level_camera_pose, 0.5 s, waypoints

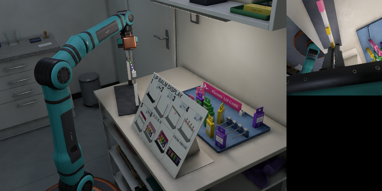R -122 558 1421, 3 98 -21, 99 0 17, 5. Base. Camera 809, -4 49 87, 100 8 0
R470639605503598479599500517005 B500500500

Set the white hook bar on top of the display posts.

R470649605504598479599500517000
